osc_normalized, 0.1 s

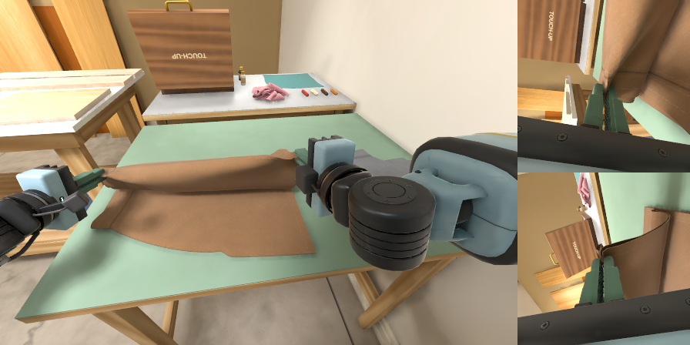R 543 -143 167, 96 7 -27, -27 -2 -96, 3. L 637 297 95, 94 -21 -26, -25 6 -97, 5. Base. Head -9 39. Camera 238 -13 386, 77 -12 -63, -15 -99 0

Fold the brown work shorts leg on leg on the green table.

[-0.042, -0.001, -0.055, -0.003, 0.053, -0.010, 1.00, -0.022, 0.002, -0.025, 0.006, 0.048, 0.025, 0.97, 0.000, 0.000, 0.000, 0.000, 0.000]
